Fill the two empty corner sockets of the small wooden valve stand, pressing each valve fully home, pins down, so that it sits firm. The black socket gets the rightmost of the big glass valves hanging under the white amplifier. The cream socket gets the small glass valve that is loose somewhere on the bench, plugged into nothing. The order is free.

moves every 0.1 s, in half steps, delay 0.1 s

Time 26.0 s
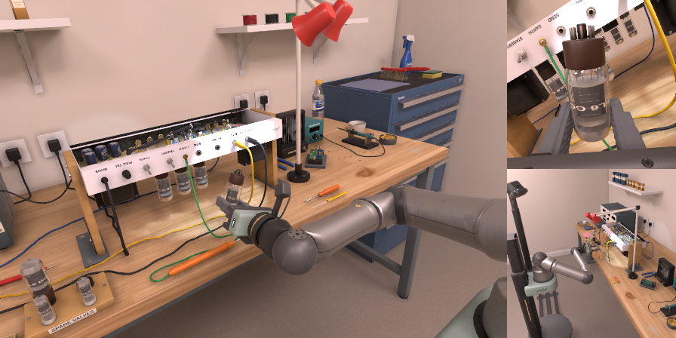C524 R477591407443501582572548549036e581605414

R433486452447500579500e415522463
R433488452447500579500e417512463
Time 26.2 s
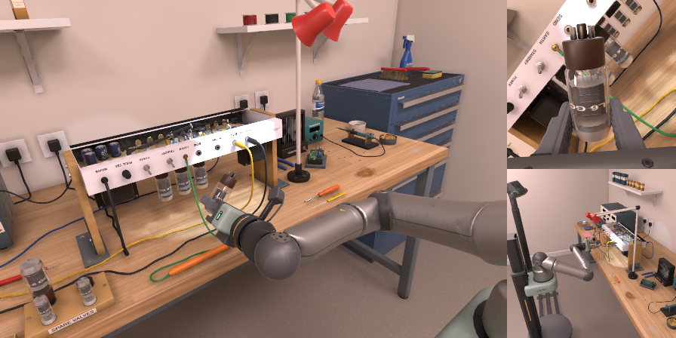C524 R469589402443501582554576537036e570607411

R433488452446500577500e421506462
R433488452445500578500e424508457
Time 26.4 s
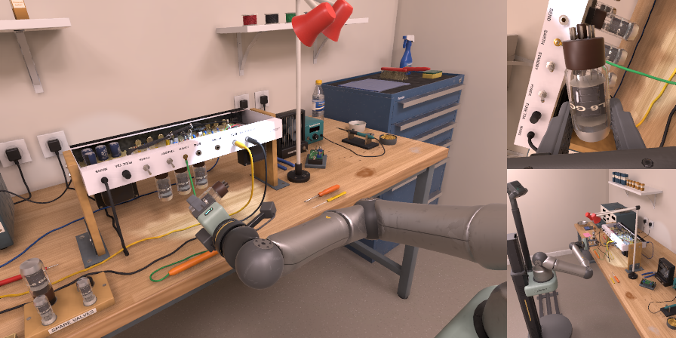C524 R462587397443500582528594519036e561609406

R433488454445500580500e427506454
R433488452447500579500e431502452
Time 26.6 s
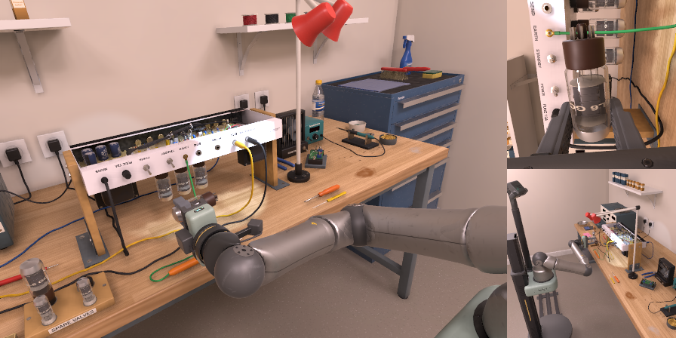C524 R454586391443501583499600498036e552610401

R433486452447500579500e435508445
R433486452445498580500e438516435
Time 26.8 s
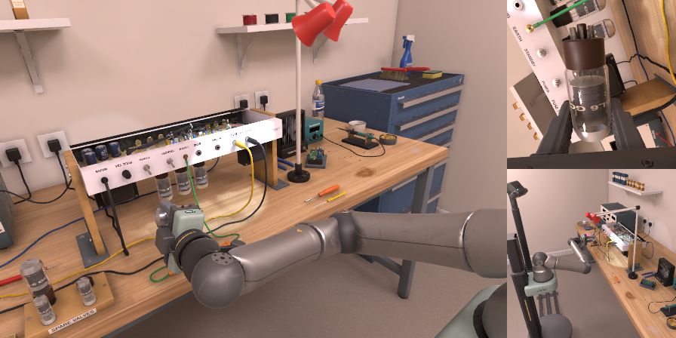C524 R447585386444500583469593479036e544610396

R433488454446498577500e443512436
R431488454448500577500e443500438
